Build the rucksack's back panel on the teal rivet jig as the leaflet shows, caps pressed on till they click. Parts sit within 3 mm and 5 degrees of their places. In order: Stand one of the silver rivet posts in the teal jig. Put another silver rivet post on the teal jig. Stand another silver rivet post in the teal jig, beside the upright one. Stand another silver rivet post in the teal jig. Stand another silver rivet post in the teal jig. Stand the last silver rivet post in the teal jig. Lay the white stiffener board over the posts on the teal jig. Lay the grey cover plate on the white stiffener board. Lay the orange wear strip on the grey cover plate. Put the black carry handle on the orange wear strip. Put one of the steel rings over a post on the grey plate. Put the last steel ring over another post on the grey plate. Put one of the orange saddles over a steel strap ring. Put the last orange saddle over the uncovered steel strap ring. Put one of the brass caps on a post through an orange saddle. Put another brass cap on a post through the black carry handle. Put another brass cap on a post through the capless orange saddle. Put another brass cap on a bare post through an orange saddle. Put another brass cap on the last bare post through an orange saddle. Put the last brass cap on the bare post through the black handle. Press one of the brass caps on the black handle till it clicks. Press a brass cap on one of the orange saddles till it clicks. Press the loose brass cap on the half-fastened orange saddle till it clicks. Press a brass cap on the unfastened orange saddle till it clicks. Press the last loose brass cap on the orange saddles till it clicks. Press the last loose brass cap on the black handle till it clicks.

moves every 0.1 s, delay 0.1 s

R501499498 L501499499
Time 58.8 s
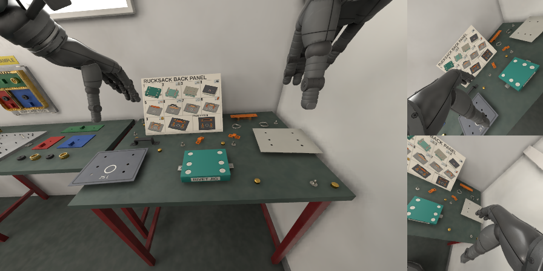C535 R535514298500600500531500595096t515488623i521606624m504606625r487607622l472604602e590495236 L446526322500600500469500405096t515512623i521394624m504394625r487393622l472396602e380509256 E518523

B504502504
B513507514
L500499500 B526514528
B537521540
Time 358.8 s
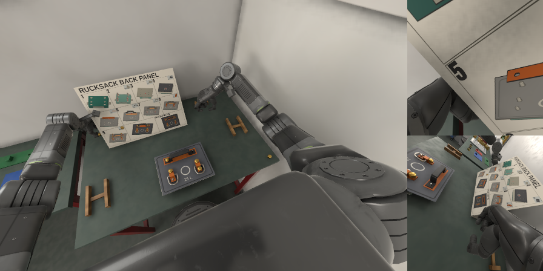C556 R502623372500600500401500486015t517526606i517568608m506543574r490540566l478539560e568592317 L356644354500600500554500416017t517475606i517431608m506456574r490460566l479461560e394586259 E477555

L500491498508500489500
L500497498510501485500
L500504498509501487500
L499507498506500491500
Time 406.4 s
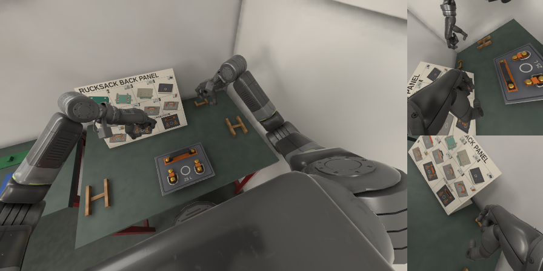C555 R503607372500600500426500567030t516516607i516578607m507543574r490540566l479539559e572597312 L441607325501600500423500436015t517474606i517432608m507457574r490460566l479461560e387588249 E477555

done
